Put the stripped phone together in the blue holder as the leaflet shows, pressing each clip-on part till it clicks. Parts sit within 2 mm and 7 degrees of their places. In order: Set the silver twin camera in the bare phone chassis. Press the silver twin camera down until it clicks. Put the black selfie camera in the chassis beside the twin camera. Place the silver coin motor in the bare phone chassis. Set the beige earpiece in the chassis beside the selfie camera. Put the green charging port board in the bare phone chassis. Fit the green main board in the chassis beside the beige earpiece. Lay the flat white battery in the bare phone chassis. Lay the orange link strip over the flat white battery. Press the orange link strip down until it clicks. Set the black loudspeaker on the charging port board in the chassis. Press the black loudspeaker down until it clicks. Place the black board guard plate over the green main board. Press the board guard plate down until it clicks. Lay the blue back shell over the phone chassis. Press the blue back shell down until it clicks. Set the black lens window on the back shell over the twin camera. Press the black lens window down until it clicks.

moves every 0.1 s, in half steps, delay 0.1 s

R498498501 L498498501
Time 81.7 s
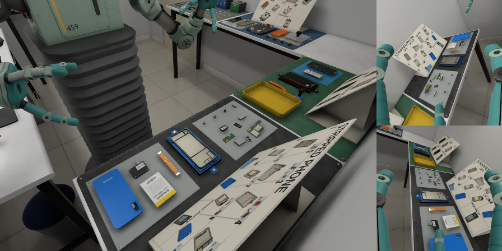C544 R430565340594521529526513404142t500418647i571541647m429541647e326599343 L513553447479525405403506523142t500582647i571459647m429459647e493600512

B503504499
B511514495
B521526491
B529536488
B533542486
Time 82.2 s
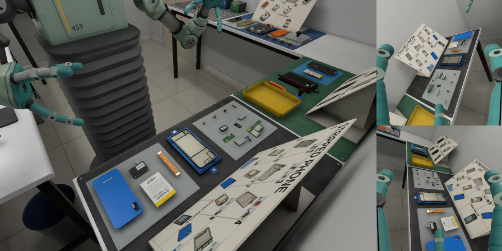C544 R436565340594520527525513404142t500418647i571541647m429541647e332599344 L520552445478525406403507524142t500582647i571459647m429459647e501600511

B533542486
B528536488
B520525492
B509511496
hold
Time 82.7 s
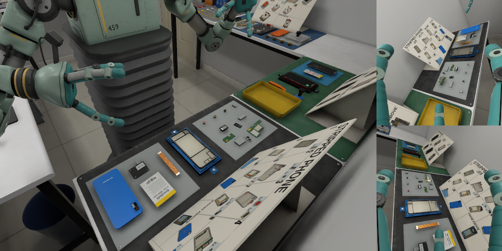C544 R459565340595521523521513403142t500418647i571541647m429541647e352599348 L547554442474524407404505528142t500582647i571459647m429459647e528600508

hold
hold
hold
hold
hold
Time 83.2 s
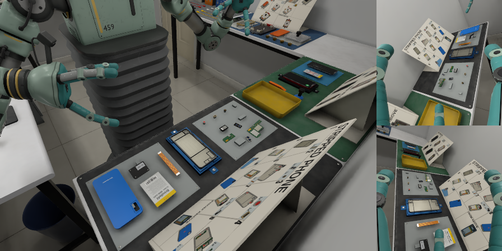C544 R456565339595521523521513403142t500418647i571541647m429541647e352599348 L544553441474525407404506528142t500582647i571459647m429459647e529600507

hold
hold
hold
hold
hold
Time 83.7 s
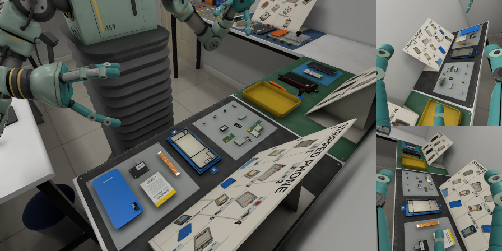C544 R456565339595521523521513403142t500418647i571541647m429541647e353599348 L544553441474525407404506528142t500582647i571459647m429459647e529600507

hold
hold
hold
hold
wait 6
R497498503501500504500t500507500i494496500m506496500 L496494498503500500500t500492500i493504500m507504500
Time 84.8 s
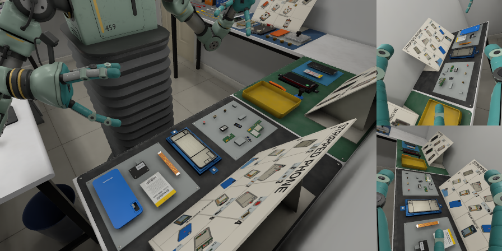C544 R456565339595521523521513403142t500418647i571541647m429541647e353599348 L545553441474525407404506528142t500582647i571459647m429459647e529600507

R497498503503500510500t500512500i490494500m510494500 L496492495508498501500t500488500i489506500m511506500
R497496500509502521500t500511500i490495500m510495500 L494488489514496501500t500489500i490506500m510506500
R497496500514502530500t500509499i491495499m509495499 L494486487519496505500t500492500i491505500m509505500
R497494500515502537500t500506500i491495500m509495500 L492482481524494507500t500494500i490506500m510506500
R498496501516502541500t500505500i491494500m509494500 L492480478526494507500t500495500i490506500m510506500
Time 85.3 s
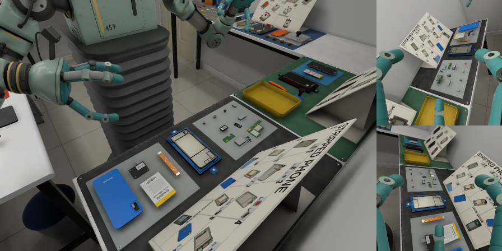C544 R456565339592532524518521404116t500433647i557533647m443533647e352594343 L544552439475532409404502527117t500567647i557467647m443467647e532597508

R500496500516504541500t500505500i490494500m510494500 L491480476529492507500t500494500i491505500m509505500
R500494500514506543500t500507500i490494500m510494500 L491480474530492509500t500493500i490506500m510506500
R502494499511506542500t500508500i492495500m508495500 L490482472530492509500t500492500i490506500m510506500
R503494497510508544500t500508500i496498500m504498500 L492484471530492509500t500492500i490506498m510506498
R506496498510508544500t500508500i497499500m503499500 L492488468530492509500t500491500i490506493m510506493
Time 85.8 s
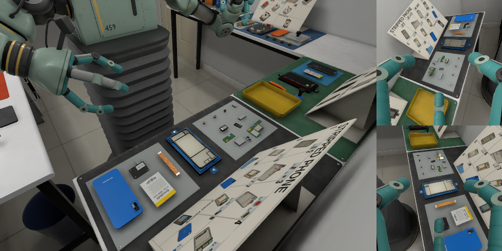C544 R456565339579556526506535406088t500443647i543525647m457525647e356579329 L543549434477550417403490521085t500556647i542476647m458476647e543584510

R507496499507510543500t500499500i496498500m504498500 L494492464530490509500t500491500i490506489m510506489e546426493
R509498498504510543500t500509500i483490497m517490497 L495496463529490510500t500491499i490506488m510506488e541426493
R510502497500512544500t500504500i500500499m500500499 L494500461527488511500t500489492i490505492m510505492e536426491
R511506494496512542500t500513498i491495498m509495498 L495504460527488511500t500488489i491505497m509505497e533424493
R511512491491512543500t500499500i508505501m492505501 L496510457527486511500t500488488i490505499m510505499
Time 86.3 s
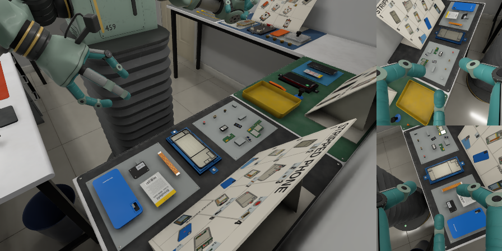C544 R458566338559578523487537408069t500453647i535520646m465520646e367565318 L542549426479567428403479510049t500540642i525485633m475485633e552567510

R508522488486514540500t500498500 L498516453526484513500t500489493i495503500m505503500
R504532483482514538500 L499522449526482513500t500492497i495503500m505503500
R498550476477512535500 L501528445524482514500t500494499
R489566468473510533500t500499500 L502532442524482514500t500495500
R480584462469508528500 L501538438523482512500t500496500
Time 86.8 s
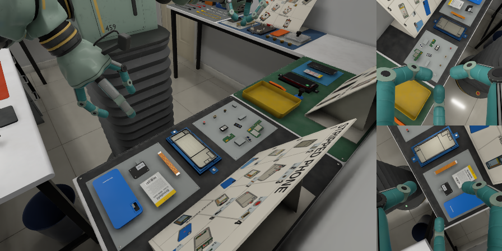C544 R459574334535593508469520407079t500453646i541524646m459524646e379554313 L542554415479578441405470493026t500525633i517490633m483490633e559552506

R470598457467506522500e488514505 L501544435523480512500t500497499i499501499m501501499
R462604456467504517500e472530510 L501550432522480511500t500495497i494504496m506504496
R459606459469502513500 L503554431522480511500t500499499i499501499m501501499
R457604460472500510500 L504558432520480509500t500496498i495503497m505503497
R460598463475498507500 L505560434519478508500t500499502i503498502m497498502
